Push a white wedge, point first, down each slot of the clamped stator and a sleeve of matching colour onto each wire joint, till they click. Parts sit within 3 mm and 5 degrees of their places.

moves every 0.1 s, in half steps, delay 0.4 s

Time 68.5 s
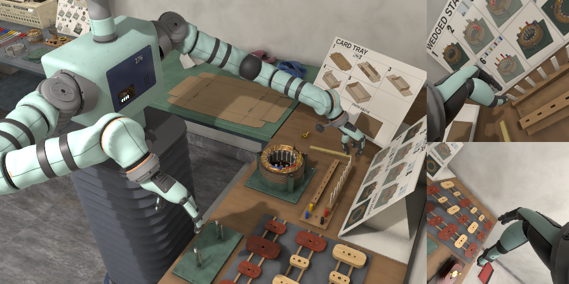C537 R473650386500600500586500448080t513490603i518589604m503590605e380617385 L601720511505600497410506544007t512474605i513446606m505463562e520663566

L497516501t500494500i501507500
L497508501t500494500i500506500
L499504502t500494500i500506499
Lt501496499i501505499
Lm500500498
hold
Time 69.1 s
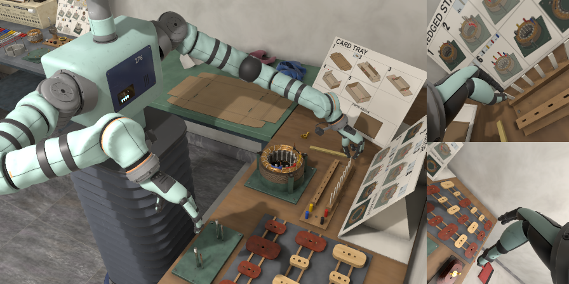C537 R473650386500600500586500448080t513490603i518589604m503590605e380617385 L601723510505600497410506544000t513469605i514452606m505463562e520664565

L497498501m500500498
L497496501
L496486503
L496474503
L496460503
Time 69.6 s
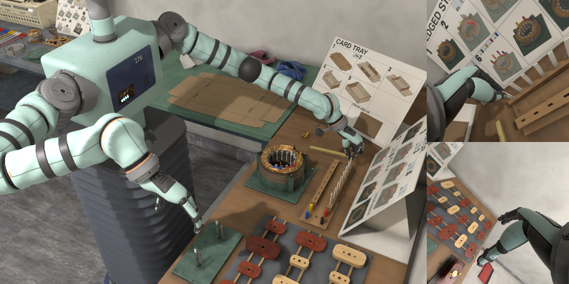C537 R473650386500600500586500448080t513490603i518589604m503590605e380617385 L601724510505600497410506544000t513466605i514455606m505463561e520664564

L490448502
L468444502500490500500
L447444502500478500500
L436450503500462500500
L429458502499446502500
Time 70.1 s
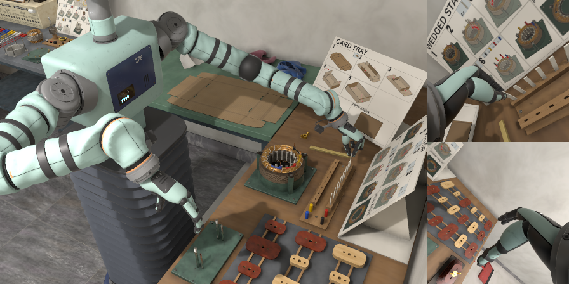C537 R473650386500600500586500448080t513490603i518589604m503590605e380617385 L601719510506600497410506544000t513467605i514455606m505463560e520663567

L426462500499440502500e483528489
L424468499502440501500
L425472502502440501500
L422474503502440501500
L419480504502440501500
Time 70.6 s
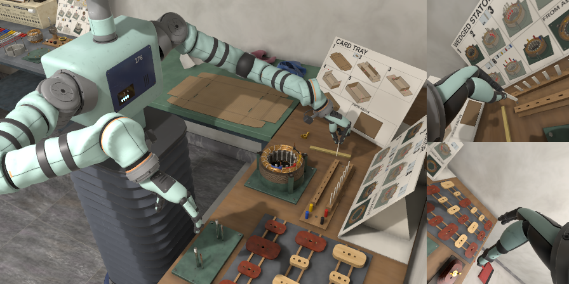C537 R473650386500600500586500448080t513490603i518589604m503590605e380617385 L587705511506600498402507517000t513467605i514455606m505463560e516667576

L421484505502440501500
L420494507504440502500e398564378
L421506509504440502500e388546376
L434518511504440502500
L452528511504442502500
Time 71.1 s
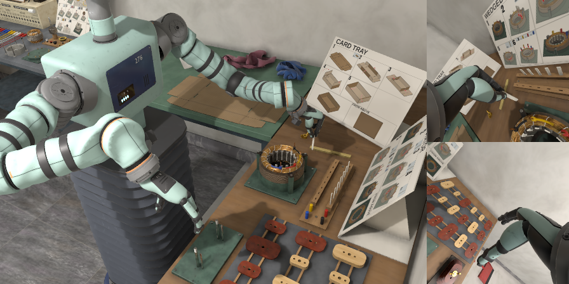C537 R473650386500600500586500448080t513490603i518589604m503590605e380617385 L566698511506600501408506461000t513467605i514455606m505463560e506681564

L474530511504454500500
L491526509504468500500
L497514505502484501500
hold
hold
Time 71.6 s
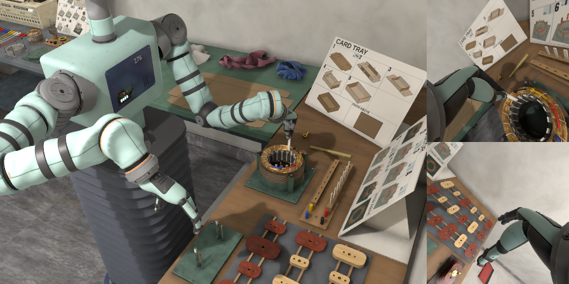C537 R473650386500600500586500448080t513490603i518589604m503590605e380617385 L548700514504600504443505418000t513467605i514455606m505463560e481691536

hold
L498498504503500499500
L501496507505500498500
L504496509504500497500
L504500509
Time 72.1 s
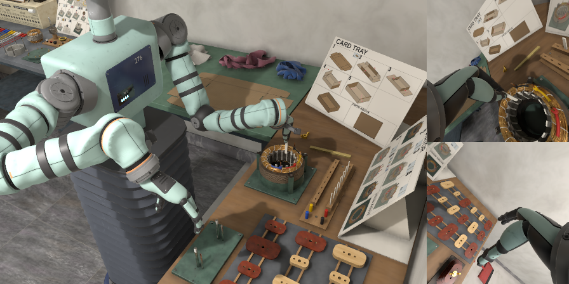C537 R473650386500600500586500448080t513490603i518589604m503590605e380617385 L546704515503600506456506411000t513467605i514455606m505463560e479690532

L503504511
L503504511
L503504508
L501504507
L500504504e507502513
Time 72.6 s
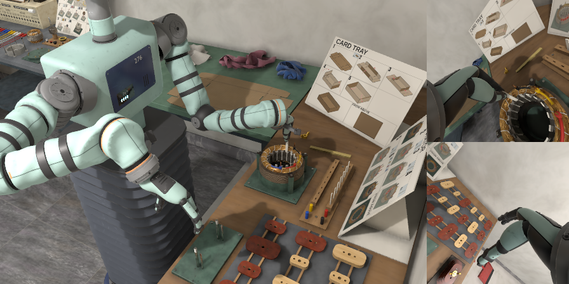C537 R473650386500600500586500448080t513490603i518589604m503590605e380617385 L547704516505600508456510411000t513467605i514455606m505463560e479690533

L499504502
L498506499
hold
hold
L499508502i500503499m500500499
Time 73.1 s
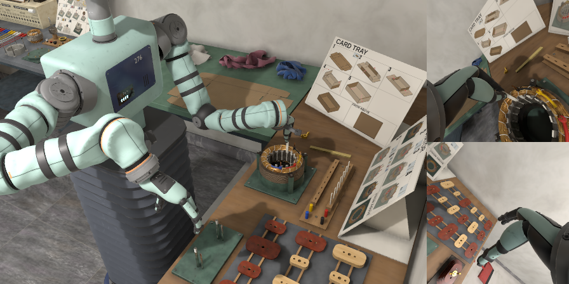C537 R473650386500600500586500448080t513490603i518589604m503590605e380617385 L548706517505600508456509411000t513467605i514455606m505463560e480691536

L499522502t500499500i500501500e508504520
L498524504t500501500i500499500m500500501
L500520504t500501500m500500501
L498510504t500502500i500498500
Lt500502500i499496501
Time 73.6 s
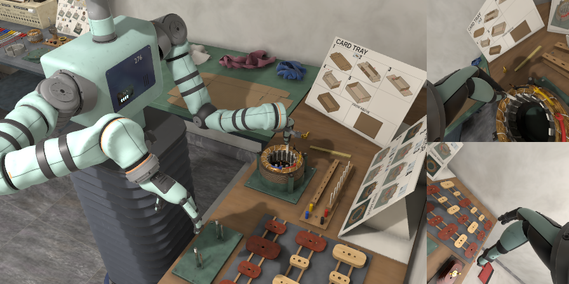C537 R473650386500600500586500448080t513490603i518589604m503590605e380617385 L548708517505600508456510411000t513467605i514455606m505463560e480691537

L499490502t500504499i499494500
L502482501t500507499i498487499m500500501
L510474498t500505500i499491499m500500502
L522470496500502500500t500503500i500495499
L542476492500512500500
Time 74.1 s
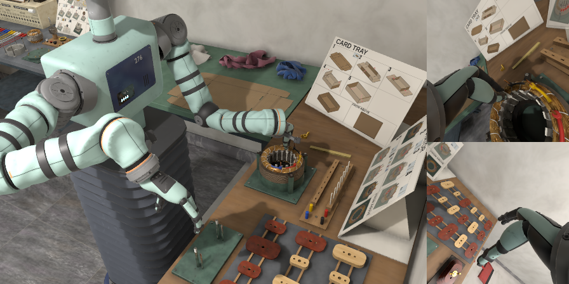C537 R473650386500600500586500448080t513490603i518589604m503590605e380617385 L548713517505600508456510411000t513469605i514455606m505463560e481692540

L557486489500524500500i500501500e553480516
L563496487500540500500e558482541
L564500488498552499500
L562502489497558501500
L562506489497560501500
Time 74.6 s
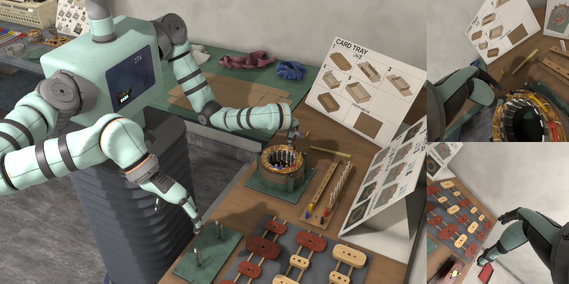C537 R473650386500600500586500448080t513490603i518589604m503590605e380617385 L553707515505600508452510413007t513474605i513446606m505463562e486689538

L562510489497560501500
L560510488496562503500
L560512488496562503500
L560516488497560501500
L558518487497560501500
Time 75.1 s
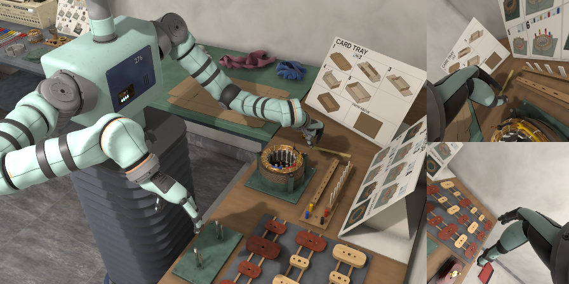C537 R473650386500600500586500448080t513490603i518589604m503590605e380617385 L571708511507600506418509444007t513474605i513447606m505463562e504682554

L557520489496560503500
L549522491496560503500
L537522494496558500500
L523518498496546498500
L513514502496532498500
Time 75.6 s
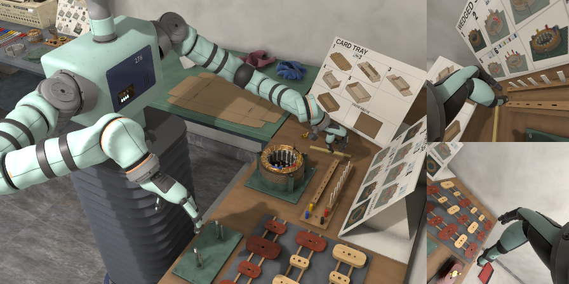C537 R473650386500600500586500448080t513490603i518589604m503590605e380617385 L588713506507600502400507498007t513474605i513447606m505463562e516669565

L504506502498516499500
hold
hold
L497510501t500497500i500504500
L500522500t500495500i500506500
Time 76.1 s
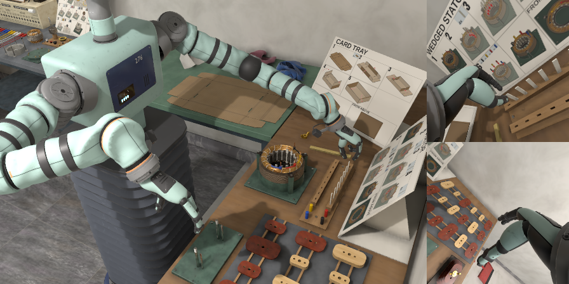C537 R473650386500600500586500448080t513490603i518589604m503590605e380616385 L597719505506600498410506542007t513474605i513447606m505463562e520663565

L500518500t500495500i501506500
L497510501t500495500i501506500
Lt500495500i501506500
Lt500495500i501505499
Lt500495500
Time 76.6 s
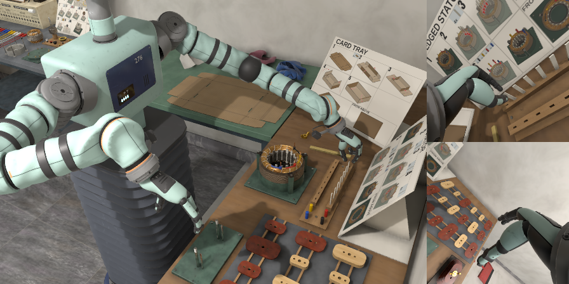C537 R473650386500600500586500448080t513490603i518589604m503590605e380617385 L598722504506600497410506544003t513472605i513450606m505463562e520664564

L499498502t500497499i500504499
Li500502499m500500498
L499496502
L499486502500502500500m500500498e506490505
L497472501
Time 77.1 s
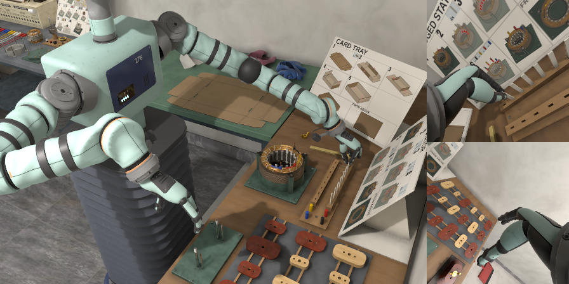C537 R473650386500600500586500448080t513490603i518589604m503590605e380616385 L598724504506600497410506544000t513468605i514457605m505463562e520664563

L493452501
L485436503
L463432506500510500500
L441432510500520500500
L427440512499534502500
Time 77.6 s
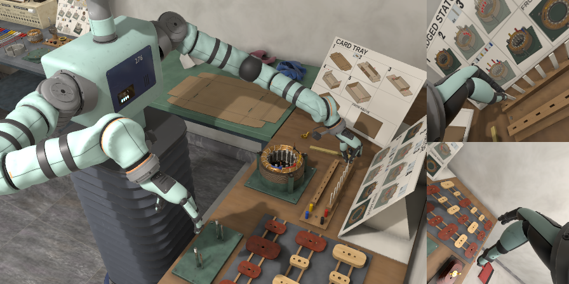C537 R473650386500600500586500448080t513490603i518589604m503590605e380617385 L598721504506600497411506545000t512469605i514458605m505463560e521663564

L419452513499548502500
L414460515499552502500
L411468515499552502500
L409476516501554503500
L406482517501554503500
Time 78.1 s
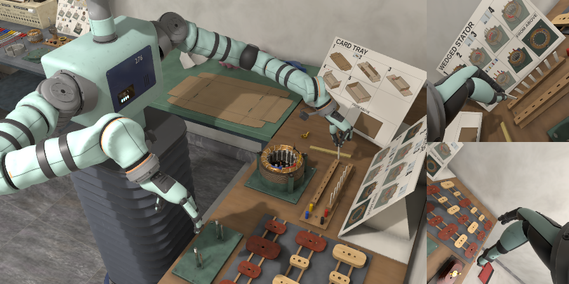C537 R473650386500600500586500448080t513490603i518589604m503590605e380617385 L586704506506600496419507558000t512469605i514458605m505463560e520659580

L407492520498552504500
L410504522498552504500
L426518523501554503500
L446530522501552503500
L469532518499540502500
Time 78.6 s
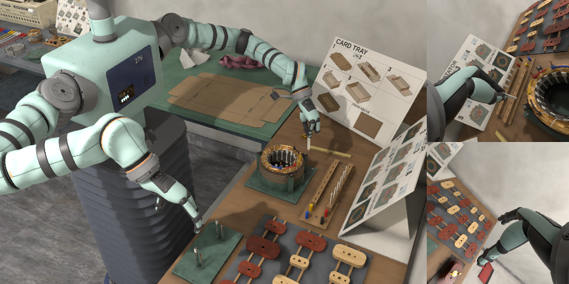C537 R473650386500600500586500448080t513490603i518589604m503590605e380617385 L564697509505600495452507587000t512469605i514458605m505463560e516652598

L487524512499526502500
L497512505501514503500
L497502501
hold
hold
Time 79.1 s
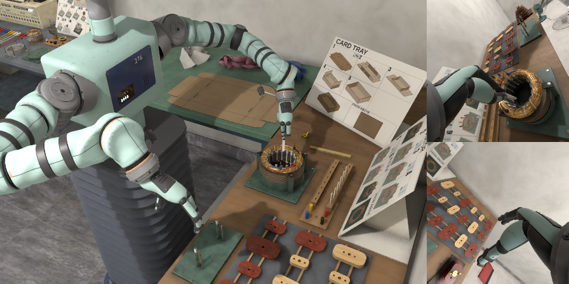C537 R473650386500600500586500448080t513490603i518589604m503590605e380617385 L544702515501600493501507600000t512469605i514458605m505463560e511652605

hold
L499498502505496498500
L501496503510492498500
L499496502512492499500
L499496502512492499500
